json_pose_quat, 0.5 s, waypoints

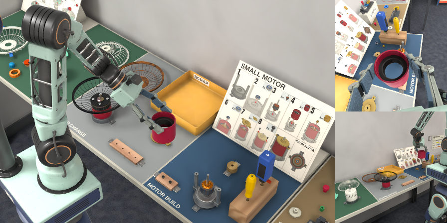R 384 -50 309, 39 -63 -68, -84 -54 1, 79. Base. Camera -315 -905 1418, 46 55 -70, 76 -65 -1
{"arm": {"position": [0.384, -0.050, 0.309], "rotation": [0.198, 0.803, -0.438, 0.351], "gripper": 0.079}, "base": [0.000, 0.000, 0.000]}

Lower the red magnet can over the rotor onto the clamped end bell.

{"arm": {"position": [0.434, -0.218, 0.229], "rotation": [0.223, 0.772, -0.488, 0.341], "gripper": 0.069}}
